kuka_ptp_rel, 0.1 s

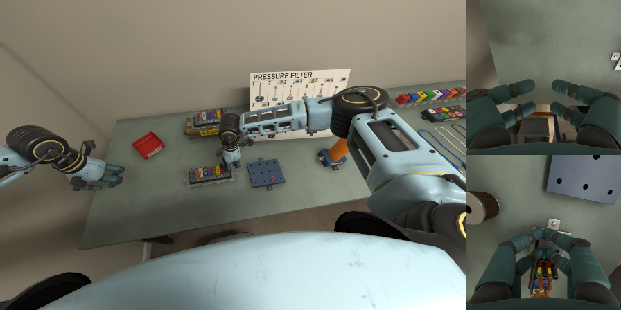R joints 81 26 -107 98 -101 70 65, 425 -61 51, 0 1 -100, -99 -17 0, 0, tips 19 -7 130, 19 7 130, -19 10 130, -19 -9 130. L joints 92 84 -105 120 -97 79 -53, 381 351 137, 0 0 -100, 0 -100 0, 20, tips 19 18 109, 19 -18 109, -19 -18 109, -19 18 109. Torso joints 797. Base. Head -11 58. Camera 118 -11 623, 52 -10 -85, -19 -98 0

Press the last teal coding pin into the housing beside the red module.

R: PTP_REL {A1 0.00, A2 -0.04, A3 0.01, A4 -0.05, A5 0.02, A6 0.01, A7 -0.01}
L: GRIP(19.7)
